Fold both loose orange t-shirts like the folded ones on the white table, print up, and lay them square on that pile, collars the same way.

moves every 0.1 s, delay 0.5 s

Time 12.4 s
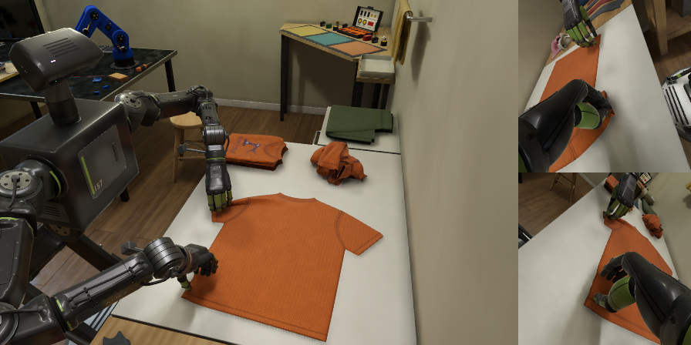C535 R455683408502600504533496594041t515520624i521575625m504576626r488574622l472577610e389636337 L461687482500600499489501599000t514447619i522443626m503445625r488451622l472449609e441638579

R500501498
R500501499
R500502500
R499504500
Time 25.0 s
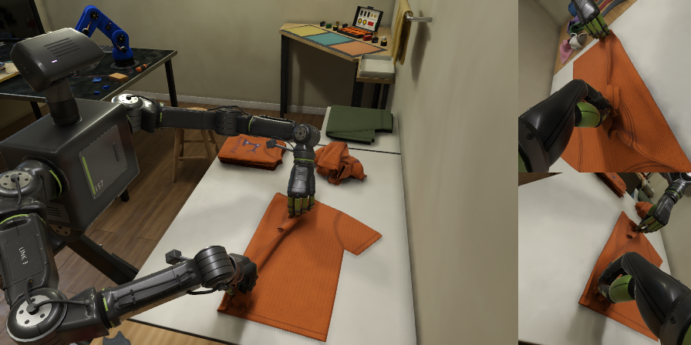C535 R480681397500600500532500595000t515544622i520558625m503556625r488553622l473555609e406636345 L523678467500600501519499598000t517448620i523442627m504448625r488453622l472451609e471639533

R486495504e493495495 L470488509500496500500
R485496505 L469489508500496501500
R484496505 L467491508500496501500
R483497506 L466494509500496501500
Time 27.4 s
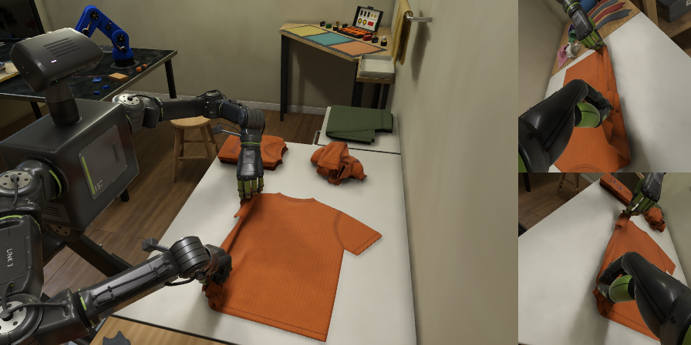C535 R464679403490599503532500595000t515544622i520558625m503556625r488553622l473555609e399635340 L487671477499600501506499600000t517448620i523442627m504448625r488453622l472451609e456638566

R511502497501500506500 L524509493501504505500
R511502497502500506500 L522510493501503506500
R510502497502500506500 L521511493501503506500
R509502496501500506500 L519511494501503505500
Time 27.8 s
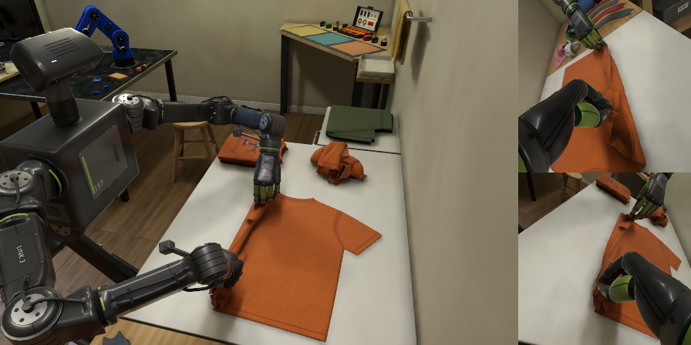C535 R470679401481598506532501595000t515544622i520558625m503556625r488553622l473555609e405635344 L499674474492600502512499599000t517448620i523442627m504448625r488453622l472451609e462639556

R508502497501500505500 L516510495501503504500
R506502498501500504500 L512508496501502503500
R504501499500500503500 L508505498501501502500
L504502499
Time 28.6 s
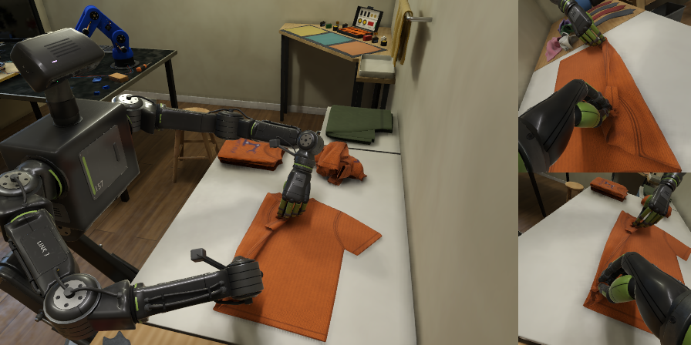C535 R478682398464593510531502595000t515544622i520558625m503556625r488553622l473555609e418637353 L516683469477597506521499598000t517448620i523443627m504448625r488453622l472451609e472639527

Rt501504498i500497499m501502500r499506501l499506501 Lt499502500i498508497m500497500r499493501l498493501
Rt500487501i501510500m501513500r499516501l499513501 Lt499521504i500492499m500486501r499483502l498482502
Rt500475502i501518500m500518500r500520500l500523500 Lt499531504i500483499m500481500r499475501l500475500
Rt500474502i500519500m500516500r501514499 Lt499531503i500481499m500479500r500476500
Ri500511500m500510501r501511499l501512499 Li499487499r501486498l500488498
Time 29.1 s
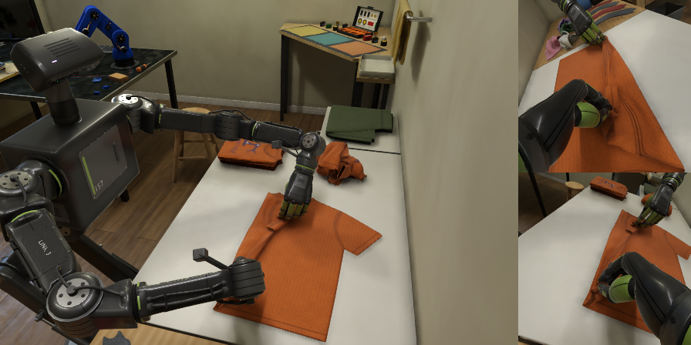C535 R478682398464593510531502595000t515544622i520558625m503556625r488553622l473555609e418637353 L516683469477597506521498598000t517448620i522443627m504448625r488453622l472451609e472639526

Rt500493500r500506500 Lr501494498l501493499
Rt500498500 Li500498500
hold
hold
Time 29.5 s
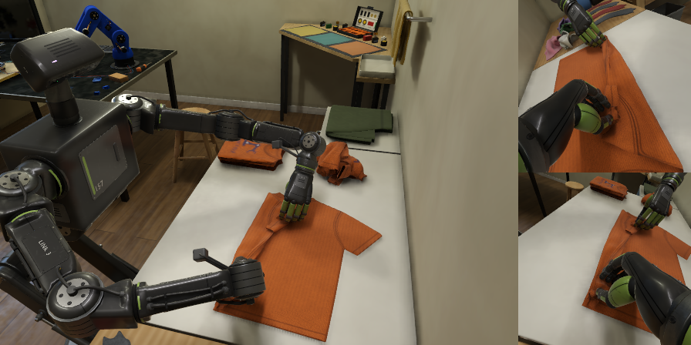C535 R478682398464593510531502595035t515523624i521573625m504573625r488572622l472575610e418637353 L516683469477597507521499598031t515475624i521429626m504430625r487429623l471428610e472639526

hold
L499499500
R500499500
L500499500
R500499500
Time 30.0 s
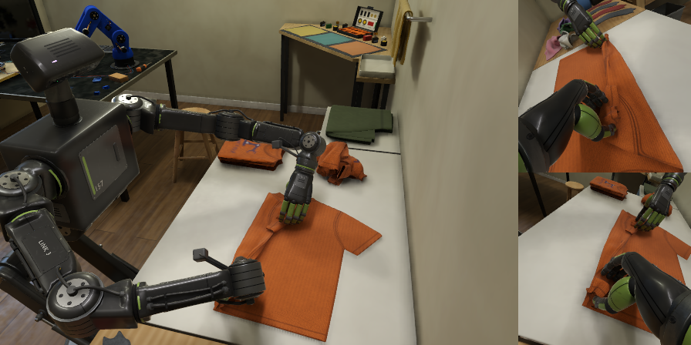C535 R478682398464593510531502595045t515516624i521577625m504577626r488577622l473580609e418637353 L516683469477597507521499598045t515484624i521423625m504423625r488423621l472421609e472639526

R500499500 L500499500
R501499500 L500499500
L500499500
R500499500 L500498500
R500498500 L500497500
R500497500 L500496500
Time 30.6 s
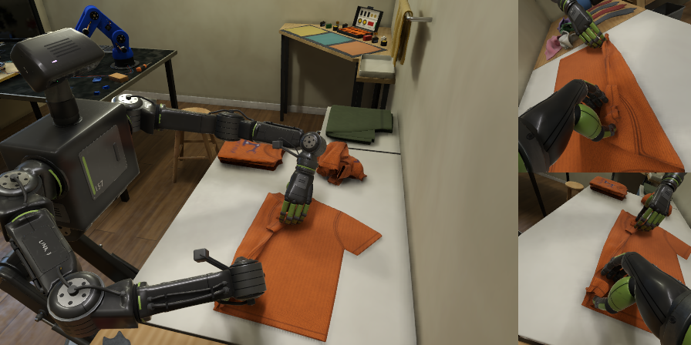C535 R478682398464593510531502595045t515516624i521577625m504577626r488577622l473580609e418637354 L517683469477597507521499598045t515484624i521423625m504423625r488423621l472421609e472639526

R500496501 L500495500
R500496501 L500495500
R501496500 L500496500
L500496500
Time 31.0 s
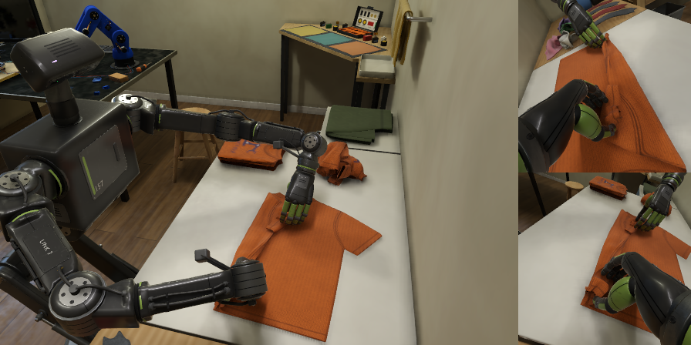C535 R479682398464593510531502595046t515516624i521577625m504577626r488577622l473580609e419637354 L517683468477597507521499598045t515484624i521423625m504423625r488423621l472421609e472639525

R500497500 L500495500
R500497500 L499495500
hold
R499498501
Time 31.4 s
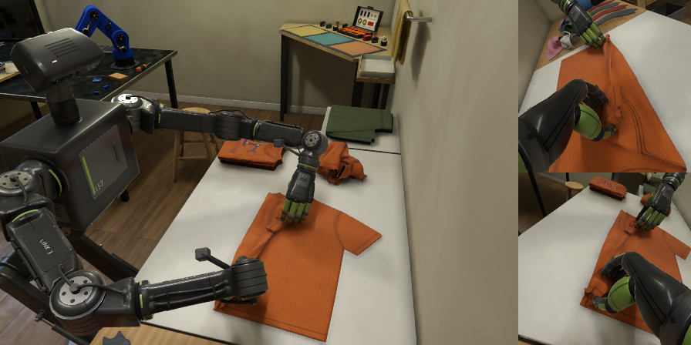C535 R479680398464593510531502595046t515516624i521577625m504577626r488577622l473580609e419636354 L518682468477597506521499598045t515484624i521423625m504423625r488423621l472421609e472638524

L499499501
hold
R499499500
hold
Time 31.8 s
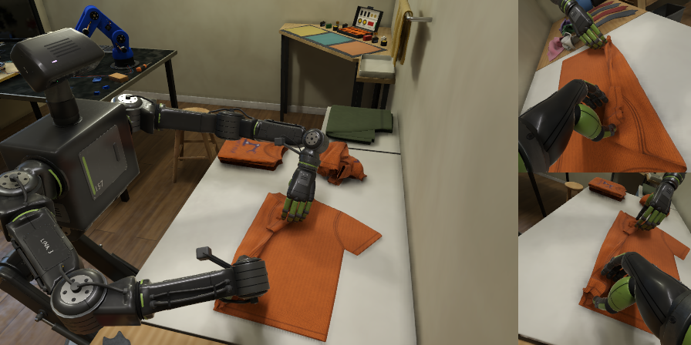C535 R480680397464593510531502595046t515516624i521577625m504577626r488577622l473580609e419636355 L518680468477597507521499598045t515484624i521423625m504423625r488423621l472421609e473637524

hold
L498498500
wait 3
R497497501500501497500t500504500i500499500m500499499r500499500l500498500 L496499502499502498500t500499500
R495496502499501494500t500508499i500497500m500497499r500496500l500496500 L493498502499503495500t500498500i500501500r500501500l500502500e498500514
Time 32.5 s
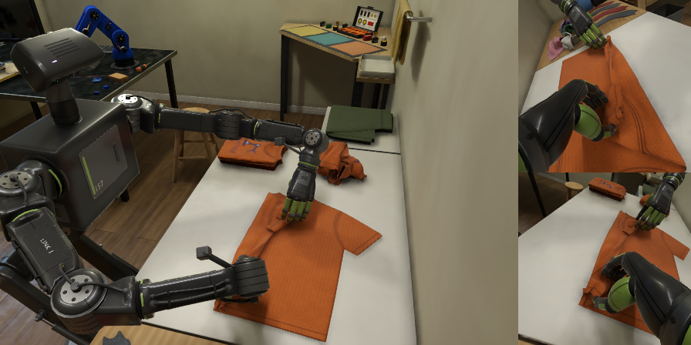C535 R480680398464593510531502595046t515516624i521577625m504577626r488577622l473580609e419636355 L518680468477597507521499598045t515484624i521423625m504423625r488423621l472421609e473637524

R493494503497502491500t500503500i500499500m500499500l500496500 L489497503498505492500t501493499i500503499m500501500
R491494505496502488500t500507499i500496500m500497500r500494500l500495500 L487497504496506490500t500497500i500503500m500503500r500503500l500503500
R489494505496502485500t500502500i500496500m500496500r500495500l500496500e477494481 L485498505495507488500t500495500i500503500m500501500
R488495506495503484500t500503500i500496500m500495500r500494500l500496500 L485498505495508487500t500500501m500503501r500503500l500502500
R487495506495503484500t500502501i500496500m500496500l500496500 L485499504495509486500t500496500i500502500m500501501
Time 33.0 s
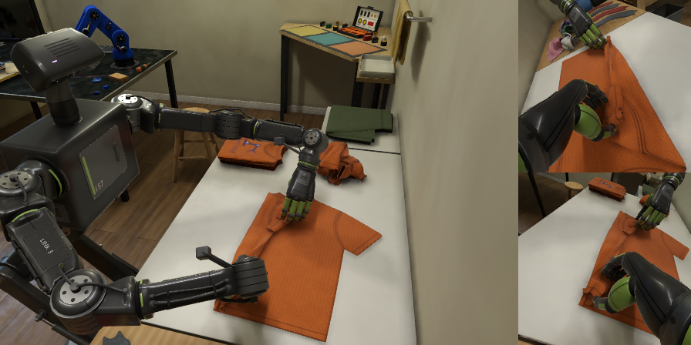C535 R480680398466593510532502595045t515517624i521577625m504577625r488577622l473579609e419636354 L518680468478597506522499597045t515484624i521423625m504423625r488423621l472421609e472637525

R486497506496503484500i500496500m500496500 L485499504495509487500t500501500i500501500m500502500
R485500506496503483500t500502500i500496500m500496500l500498500 L485500505493508488500
R483502506496503483500t500504499m500498500 L485501506492508489500
R483503507496503483500t500501500i500501500m500501500 L486503506491508490500
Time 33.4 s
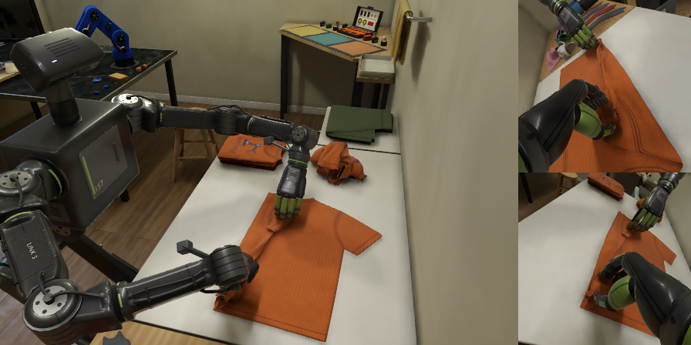C535 R477678399482598505535501594034t515524624i521572625m504573625r488571622l473573609e410634347 L513680469493600503531499595038t515479624i521426625m504425625r488425621l472424609e470639536

R484504507496503483500t500507499i500497500m500499500 L487504506491508491500
R487505505496503484500t500498500i500501500m500501500 L491505505492508491500
R491505503497502487500t500505499i500497500m500498500 L494505504493507492500
R496506502498501492500t500497501i500501500m500499500 L497505501495504495500e494503507
